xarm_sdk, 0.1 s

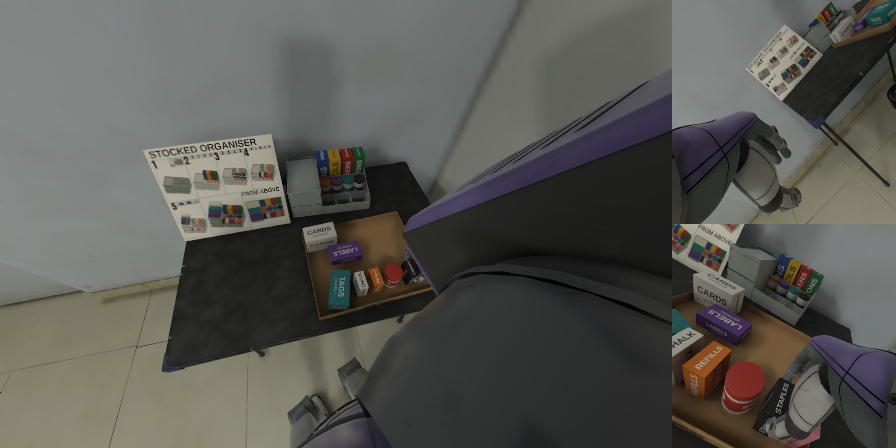R 167 -370 819, 6 15 -99, 94 -35 0, 31, tips 15 13 124, 15 75 125, 6 43 68, -10 40 60. L 176 455 881, 27 3 -96, -81 54 -21, 40, tips 15 -19 124, 24 -74 125, 6 -75 125, -10 -40 66. Base. Head -35 55. Camera 72 -41 1416, 47 -33 -82, -57 -82 0
right.set_servo_cartesian([167.4, -370.0, 818.6, 179.9, -9.1, 69.7])
right.set_gripper_position(273)
right.move_thumb(14.7, 13.1, 124.1)
right.move_index(15.2, 74.5, 125.2)
right.move_middle(6.5, 43.4, 68.0)
right.move_ring(-10.1, 40.4, 60.3)
left.set_servo_cartesian([176.1, 455.3, 881.1, -167.8, 9.9, -121.5])
left.set_gripper_position(356)
left.move_thumb(15.3, -19.4, 124.0)
left.move_index(23.9, -74.4, 125.0)
left.move_middle(6.2, -74.9, 125.0)
left.move_ring(-10.0, -40.1, 66.1)
base.move(0.0, 0.0, 0.0)
head.move(-34.9, 55.1)

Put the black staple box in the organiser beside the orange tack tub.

right.set_servo_cartesian([167.4, -370.0, 847.6, 179.9, -9.1, 69.7])
right.set_gripper_position(141)
right.move_thumb(15.0, 21.7, 123.2)
right.move_index(15.4, 66.6, 124.2)
right.move_middle(6.5, 43.3, 65.0)
right.move_ring(-10.1, 41.4, 57.3)
left.set_gripper_position(355)
left.move_thumb(15.2, -19.5, 124.0)
left.move_index(23.9, -74.3, 124.9)
left.move_middle(6.2, -75.2, 125.0)
left.move_ring(-10.0, -40.0, 66.2)
base.move(-0.2, -0.1, 0.0)
